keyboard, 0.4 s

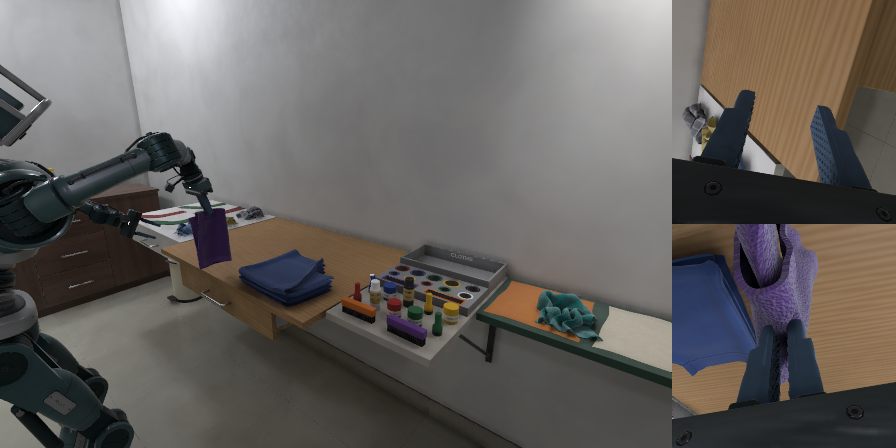R -469 313 1241, 21 95 23, -75 0 66, 8. L -783 451 1438, 74 49 47, -33 86 -38, 44. Base. Camera 1403, 0 29 96, 100 1 0

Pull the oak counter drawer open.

R> x4 B -11 -25 0.0
